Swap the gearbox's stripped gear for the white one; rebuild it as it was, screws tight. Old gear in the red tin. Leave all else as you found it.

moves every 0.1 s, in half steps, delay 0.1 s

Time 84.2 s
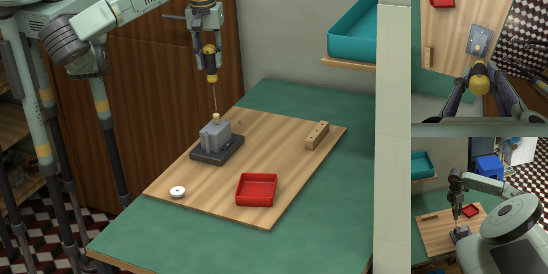C531 R482687649500600500403500524031e402649613

R498506501500406500500e526556472
R498504501500380500500
R500506500501378502500e522544481
R500506500501378502500e507520492
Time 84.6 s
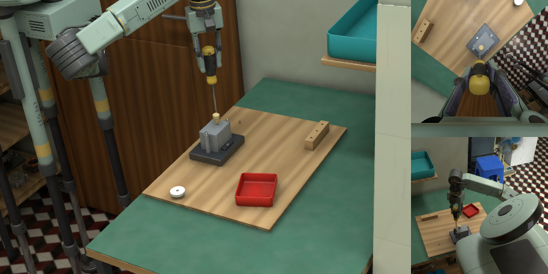C531 R481688649500600499405500468031e407658609

R496506497502376499500e502514495
R497506499500376500500e498508497
R501506497501374502500e499502498
R501506497501376502500e498498501
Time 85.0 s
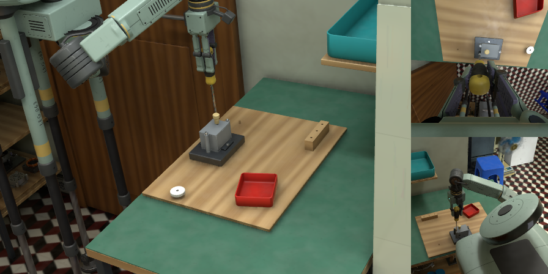C531 R481688649501600500465500406031e408661607

R499506498500376500500e499504498
R499506498500376500500e497502499
R499506498500374500500e500500500
R499506498500376500500e498498501
